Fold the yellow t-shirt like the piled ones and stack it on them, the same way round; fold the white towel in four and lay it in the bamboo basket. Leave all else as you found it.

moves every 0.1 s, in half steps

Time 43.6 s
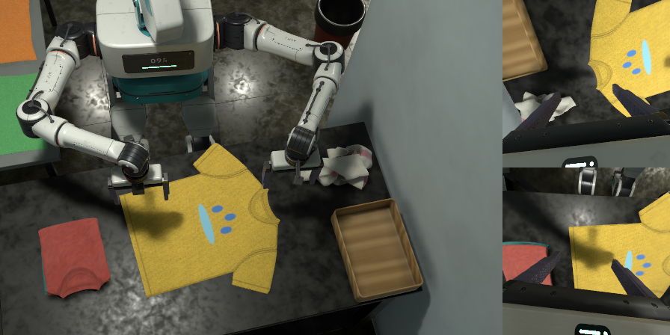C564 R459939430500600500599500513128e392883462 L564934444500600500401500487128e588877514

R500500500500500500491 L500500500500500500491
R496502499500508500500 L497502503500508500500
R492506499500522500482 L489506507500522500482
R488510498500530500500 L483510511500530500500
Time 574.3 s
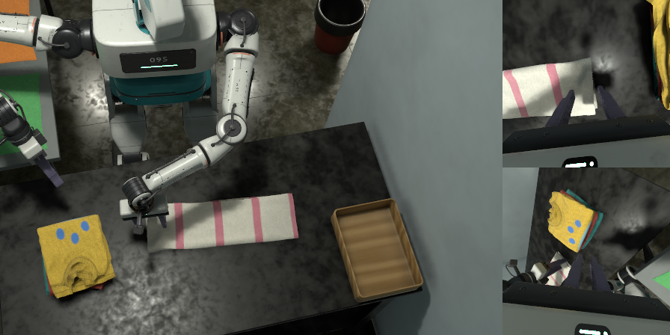C564 R400930438539586468449550570020e331861520 L466967420510600501401510487058e520894463

L500518500
L500512500
L501506498
L500504500
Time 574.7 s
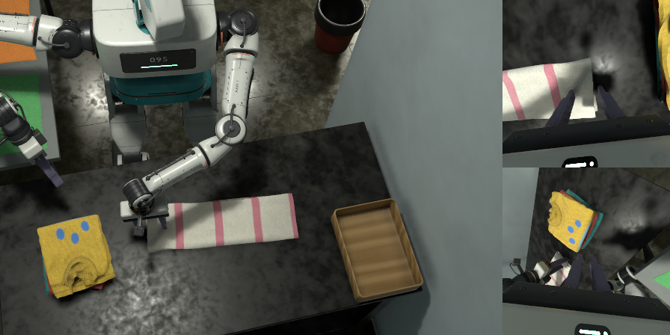C564 R400930438539586468449550570020e331861520 L466969420510600501401510487058e520896463

hold
L500502500
hold
hold
hold
L500504500500500500493
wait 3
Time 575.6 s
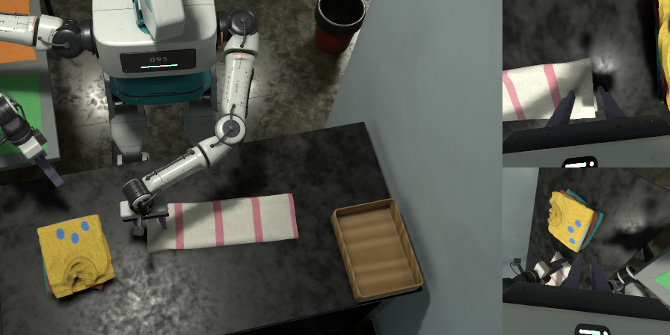C564 R400930438539586468449550570020e331861520 L466969420510599501401510487051e519896464

hold
L500504500500500500497
hold
hold
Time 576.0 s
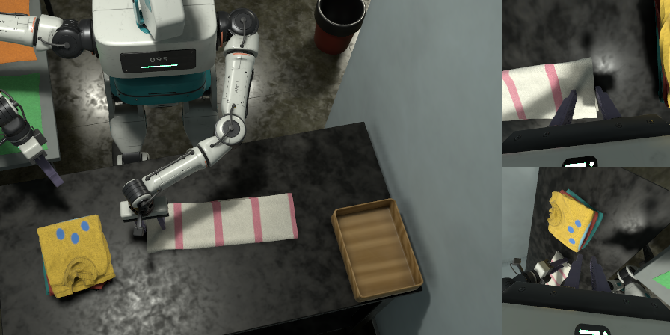C564 R400930438539586467449550570020e331861520 L466969420510599501401510486048e519896464

L500504500501500503490
L502504501502500501490
L504504501500500500491
L507504503501500498500
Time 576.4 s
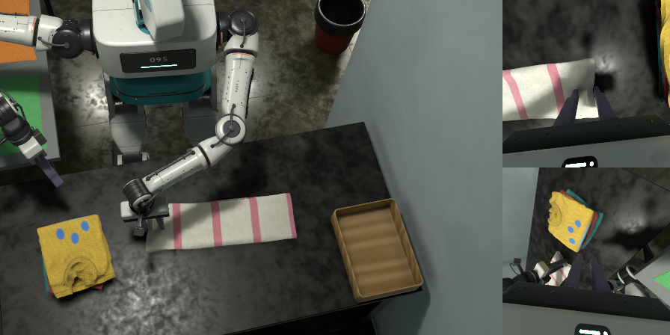C564 R400930438539586468449550570020e331861520 L466969420510599501401511487038e520896463

L510504502501500498490
L512502502501500498500
L513502500501500496490
L511504500501500496490
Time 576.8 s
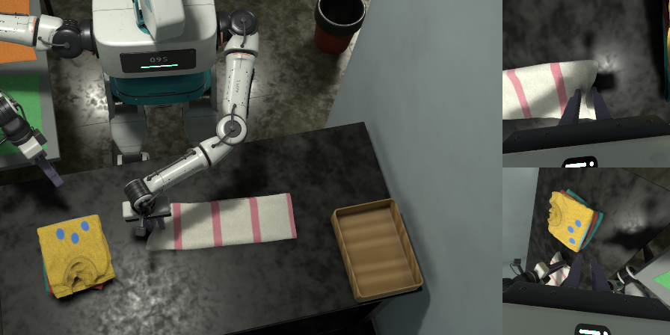C564 R400930438539586468449550570020e331861520 L469969420513599502402513487020e520896463

L512502502500500496490
L512502502500500496490
L513504500501500496491
L511506500501500498494
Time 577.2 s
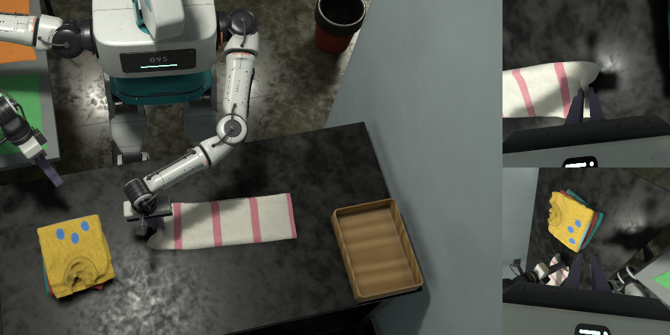C564 R400930438539586467449550570020e331861520 L470969420515599502402515487012e520895463

L508506501500500500494
L506508500500500500495
L504510500503500499495
L504510501503498499495e500496500
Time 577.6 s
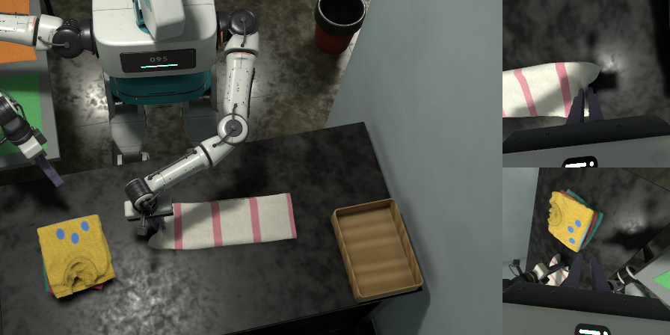C564 R400930438539586467449550570020e331861520 L471968420516599502402516487009e521895463

L502510501500498500500
hold
hold
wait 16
L504498501501500498500
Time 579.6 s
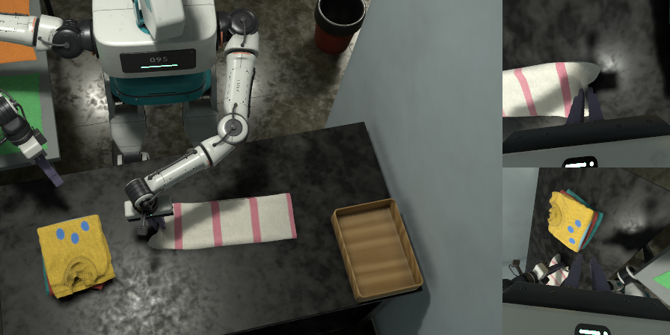C564 R400930438539586467449550570020e331861520 L471968420515599502402516487009e521894463

L507486503501500496500
L508476501502500494500
L508468501500500494500
L510464502500500496500
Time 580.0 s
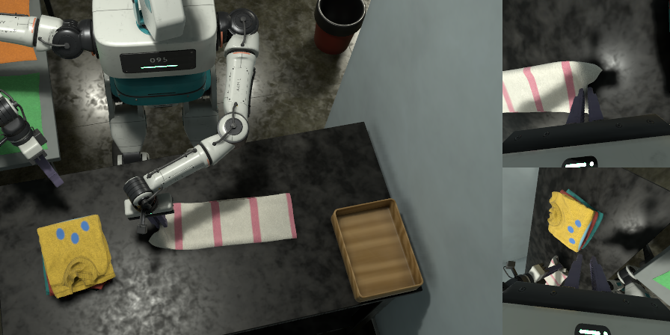C564 R400930438539586468449550570020e331862520 L473963421519598502403519487009e521891462

L515464501501500496500
L516464502501500496500
L520464503
L525464503
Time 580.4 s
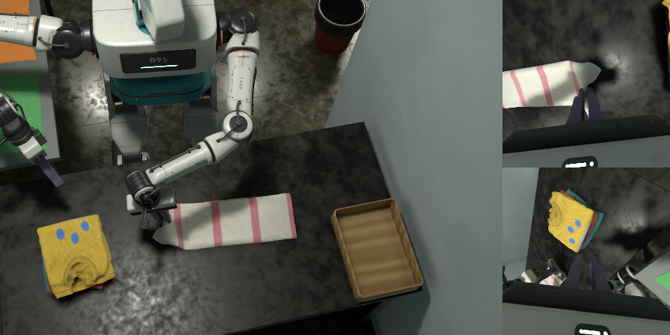C564 R400930438539586468449550570020e331861520 L476955421521598502403521487009e525887462

L528464504
L532464506
L537464505
L537466505e541476505
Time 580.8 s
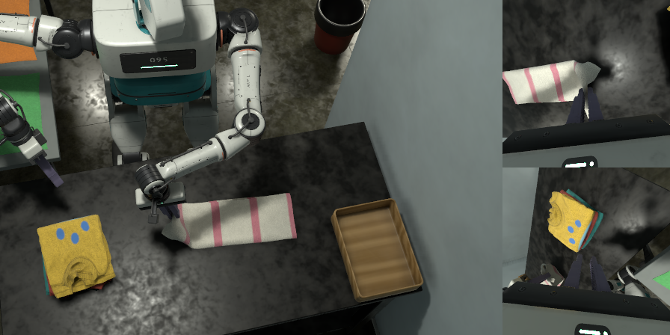C564 R400930438539586468449550570020e331861520 L483947422520598502403521487009e532884462

L538466506501500503500e544464503
L541466505500500504500e551466506
L543466505499500508500e556478510
L545470506500500513500e565488516
